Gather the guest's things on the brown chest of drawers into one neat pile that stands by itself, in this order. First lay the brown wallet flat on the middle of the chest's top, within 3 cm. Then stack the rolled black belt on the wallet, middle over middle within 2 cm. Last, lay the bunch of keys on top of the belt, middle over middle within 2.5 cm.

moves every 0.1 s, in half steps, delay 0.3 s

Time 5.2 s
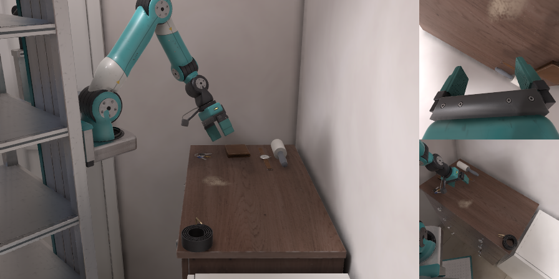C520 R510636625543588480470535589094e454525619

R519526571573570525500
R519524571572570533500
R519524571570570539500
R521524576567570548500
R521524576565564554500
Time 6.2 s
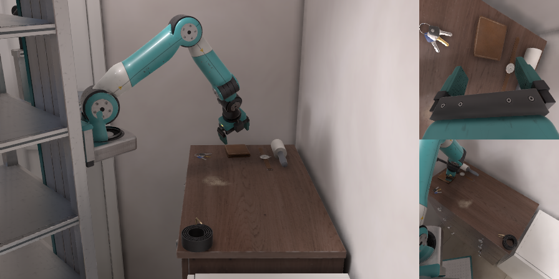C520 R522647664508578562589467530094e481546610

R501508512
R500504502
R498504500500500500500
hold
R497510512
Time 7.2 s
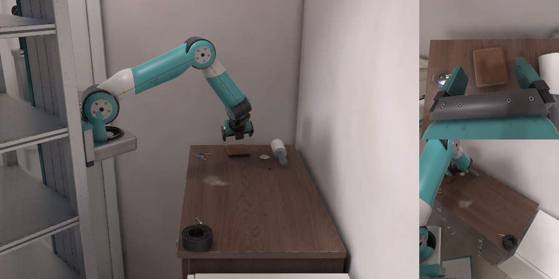C520 R523653677501565576598486510094e488561613

R502532502
R502526500
R502518500
R508510501500500502500
R510506501500500506500
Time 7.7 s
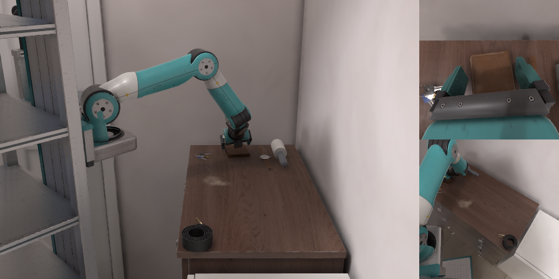C520 R523664682501565576598486511094e490570617

R508510501497500512500
R506514500497500516500
R506512500499500518500
R502510500499500514500
hold
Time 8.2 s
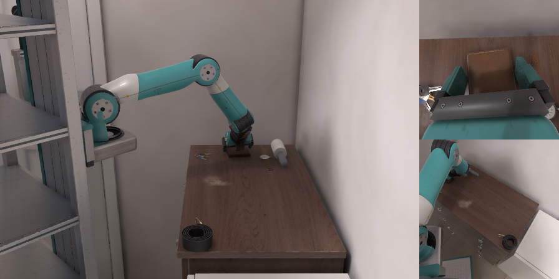C520 R524667682496566575599494511094e492575617

hold
R500500500500500500494
hold
R500500500500500500494
hold
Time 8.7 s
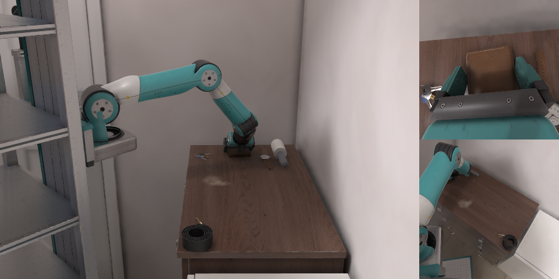C520 R525668682491566575599500511091e493579616

R500500500500500500494
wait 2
R503478488500508500500
R504458472500516500500
R510446444500526498504
R513454421500532500500
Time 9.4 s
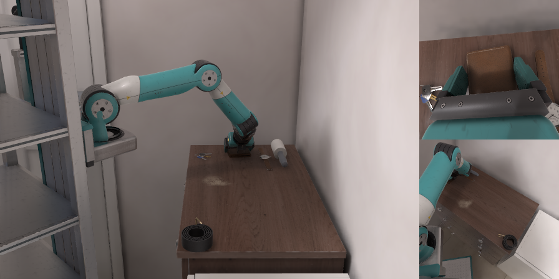C520 R525667682493566575600500509089e492577616

R514464403500536500500
R515478397500538500500
R513488395500540500500
R513496397500538500500
R515500393498538500500
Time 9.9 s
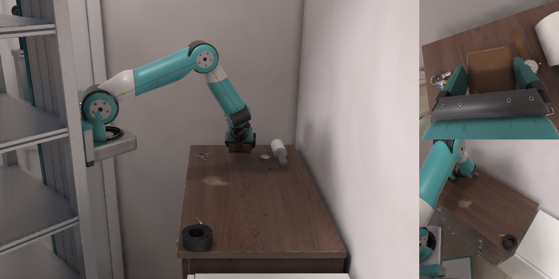C520 R528656660515566574598500480089e490559603

R515502395500538502500
R513504393500538500500
R515512395500538500500
R515522393500540500500
R512528401500536500500
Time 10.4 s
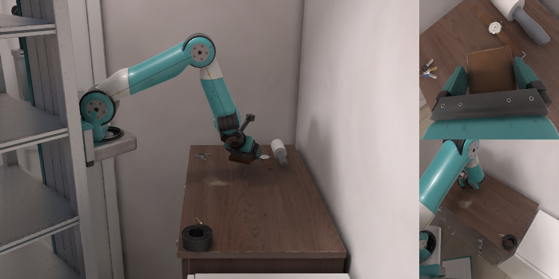C520 R531656632540566564585500447089e489553587

R509530418498530500500
R507524446498522500500
R502514472500512500500
hold
R500500500
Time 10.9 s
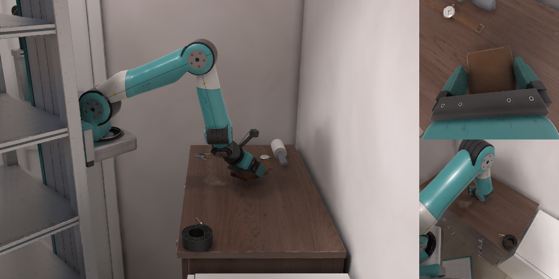C520 R534663609557566549566500425089e490557575

hold
R500502500
R501510492
R501520486
R501524488
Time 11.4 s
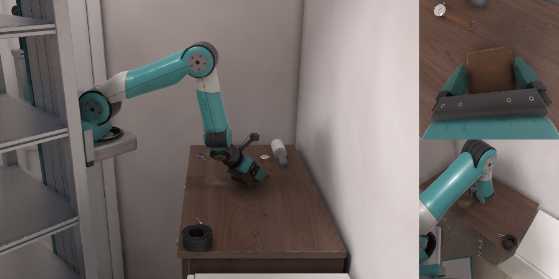C520 R534664608557566549565500424089e491558574

R500520494500500500510
R500512498
hold
R500500500
hold
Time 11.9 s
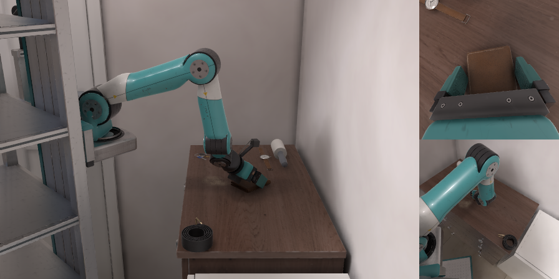C520 R534668606557566549565500424094e492563571

hold
R500472500
R500446498496498498500
R493436488473482484500
R488444475448462471500
R480450463432448466500
R475464452426444469500
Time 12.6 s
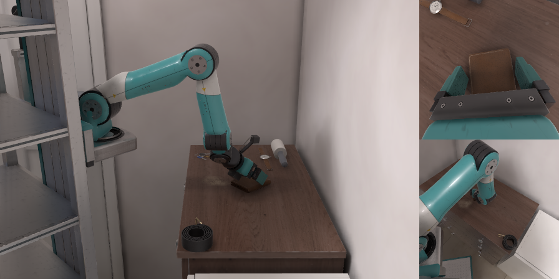C520 R534661605558566548566497425094e488554572

R468472444420440473500
R466480440419438479500
R464484436419436485500
R464490434421434489500
R464496436422432495500
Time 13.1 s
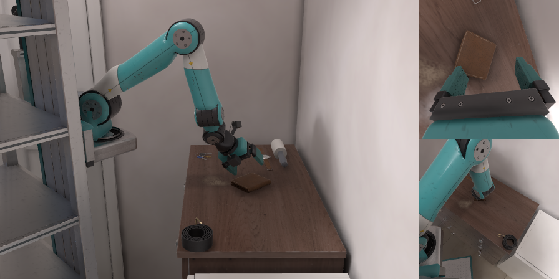C520 R528651594558576530581444485094e478538574

R464498434422432499500
R462500433424432505500
R460502433425430511500
R462502433427428517500
R462502433430428522500
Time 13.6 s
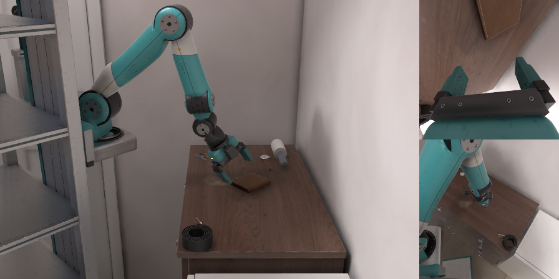C520 R518649576552585505559460570094e471530575

R462500433430426528500
R462500433434428532500
R462500433437428538500
R460502433439428542500
R460502435441428548500
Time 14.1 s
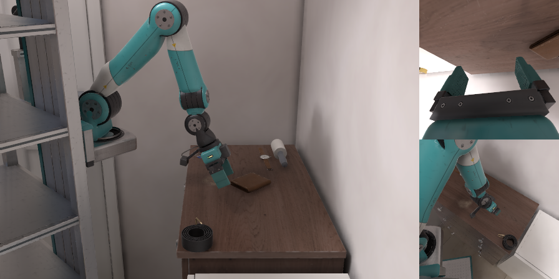C520 R508649559541589479500523597094e469529575

R460502433445430553500
R460502433448432559500
R460502433450432563500
R462504437454436565500
R462506437458440567500
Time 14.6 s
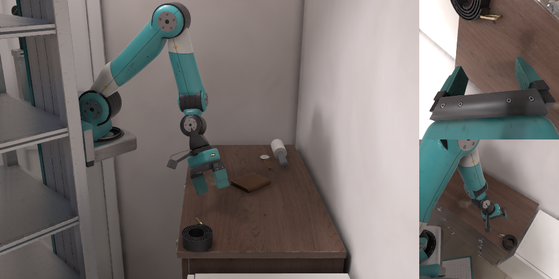C520 R497649541525585454430549552094e472532574

R471504452468454558500
R478504465479468545500
R489502483488484523500
R496502494495494508500
hold
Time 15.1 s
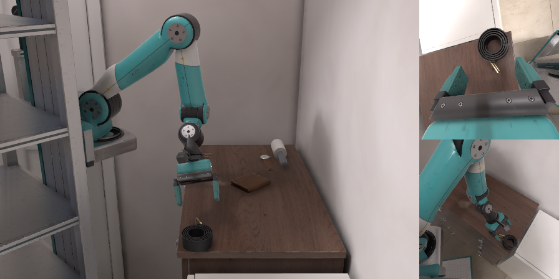C520 R488650526508575434400507495094e479539572

hold
R502510476500502498500
R505520450500504500500
R507530428500506500500
R507536428
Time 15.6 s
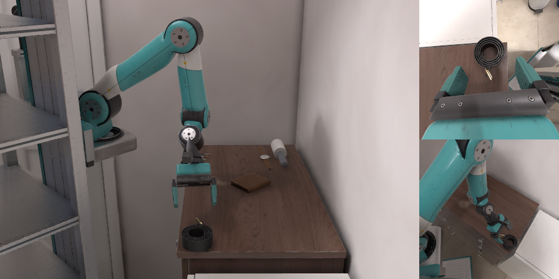C520 R487650524507573432401500490094e480541571

R503540452500502500500
R501540480
R500536498
R500532500
R500520502
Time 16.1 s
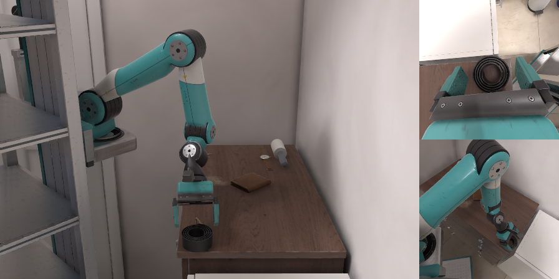C520 R488659509504573432400500493094e482550558

hold
hold
R500500502500500500494
hold
R500500500500500500494
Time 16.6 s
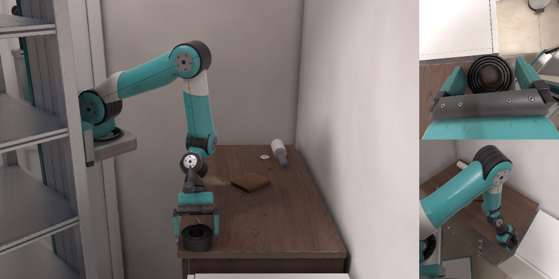C520 R488665509504573432400500493094e484555557

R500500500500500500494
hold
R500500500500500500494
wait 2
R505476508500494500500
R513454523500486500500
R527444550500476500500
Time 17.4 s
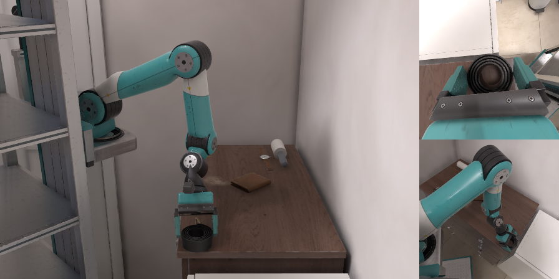C520 R488665509504573432400500493087e484555557

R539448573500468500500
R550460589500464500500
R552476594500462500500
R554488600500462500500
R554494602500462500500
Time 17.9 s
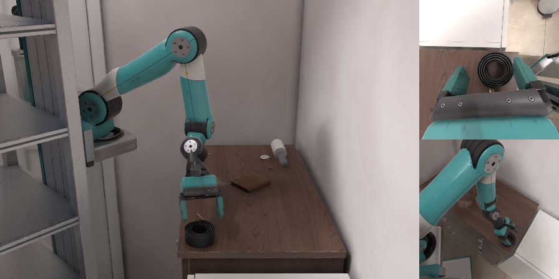C520 R495653521518573434403500474087e481543570

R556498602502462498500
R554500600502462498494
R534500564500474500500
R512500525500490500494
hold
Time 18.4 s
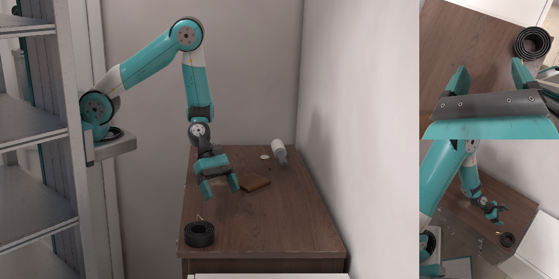C520 R509651547539573444418500443080e481540588

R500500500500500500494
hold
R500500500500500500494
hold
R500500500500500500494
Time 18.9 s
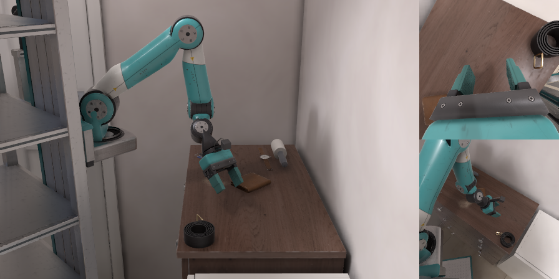C520 R512651553543573447423500436063e481540590

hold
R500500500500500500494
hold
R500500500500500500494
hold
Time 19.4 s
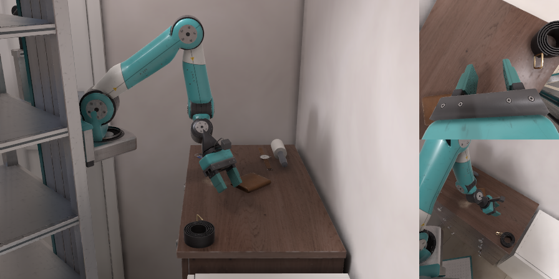C520 R512651553543573447423500436045e481541590

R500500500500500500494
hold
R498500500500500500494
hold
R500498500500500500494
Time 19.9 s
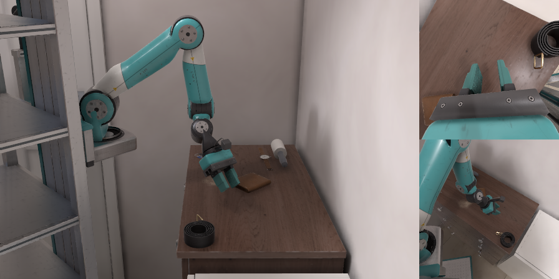C520 R512651553543573447423500436033e481541590

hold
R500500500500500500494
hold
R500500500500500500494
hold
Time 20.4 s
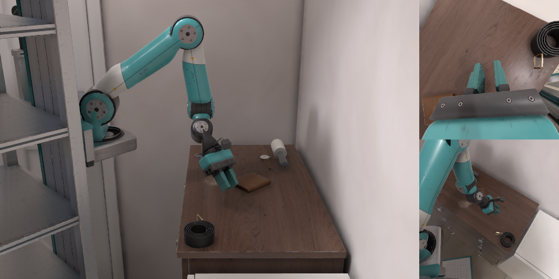C520 R512651553543573447423500436015e481540590

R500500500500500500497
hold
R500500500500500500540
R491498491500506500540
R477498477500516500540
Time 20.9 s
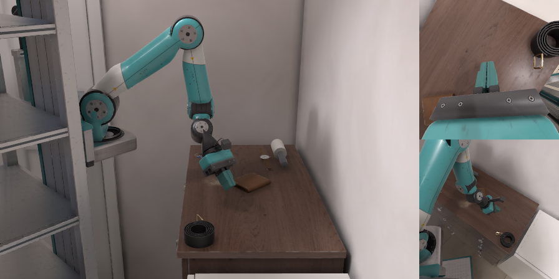C520 R512651553543573447423500436000e481541590

R461498457500526500540
R451500447500532500540
R444500440500536500528
R442498440500538500500
R442498440500538500500
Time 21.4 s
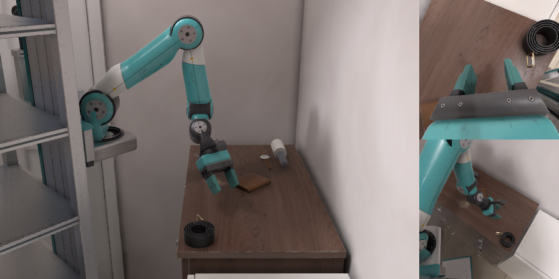C520 R506651547536573442415500447077e481540587

R444498442500536500500
R451498451500530500500
R464498464500524500500
R479500479500514502500
hold
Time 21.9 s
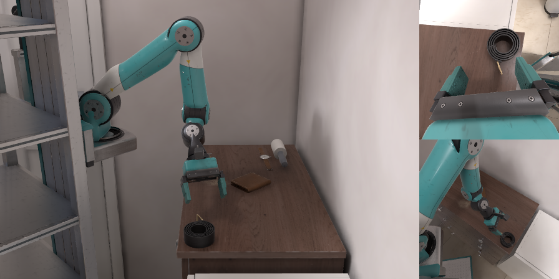C520 R491650532515573434403500478094e480540577

hold
R500500500500500500500
hold
R503506484500504500500
R504516462500508500500
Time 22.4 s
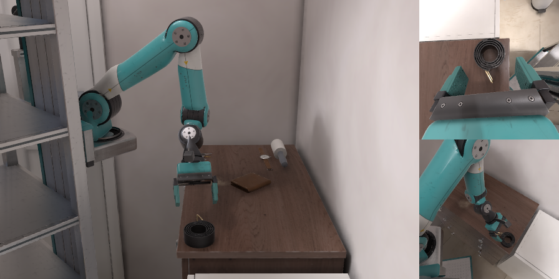C520 R488650528509573433401500486094e480540575

R508528442500512500500
R508534434500514500500
R505538448500510500500
R502540474
R500536498
